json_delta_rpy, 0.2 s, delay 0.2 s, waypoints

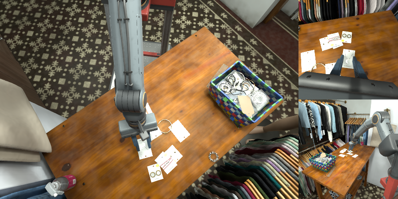R 773 151 31, 42 17 -89, 37 -93 0, 36. Camera 812 177 768, -31 -4 -95, -13 99 0

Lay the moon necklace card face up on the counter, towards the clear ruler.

{"arm": {"position": {"x": 0.0, "y": 0.7, "z": 1.2}, "rotation": {"roll": 0.0, "pitch": 0.1, "yaw": -0.1}, "grip": 0.18}}
